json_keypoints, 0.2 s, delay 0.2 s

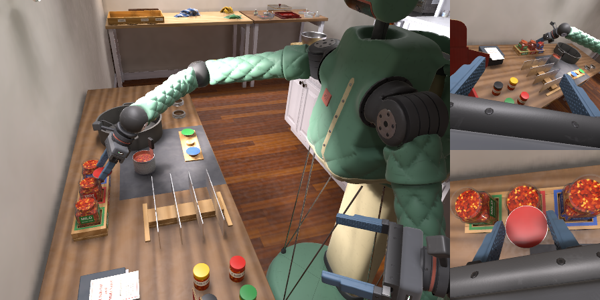R 916 -34 138, 60 15 -79, 24 -97 0, 61. L 415 547 359, 79 -59 -18, -57 -81 14, 110. Base. Camera 671 856 784, -16 -82 -56, -98 17 2
{"right": {"points": [844.4, -52.3, 232.7, 906.3, 5.0, 138.3, 925.7, -73.3, 137.9]}, "left": {"points": [320.5, 617.9, 380.4, 377.6, 494.6, 367.9, 452.2, 599.5, 349.3]}, "base": [0.0, 0.0, 0.000]}

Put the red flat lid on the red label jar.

{"right": {"points": [867.8, -44.9, 230.2, 931.0, 9.1, 135.8, 949.2, -64.4, 136.3]}, "left": {"points": [320.5, 617.8, 380.3, 377.6, 494.4, 367.8, 452.1, 599.4, 349.4]}, "base": [0.0, 0.1, 0.000]}
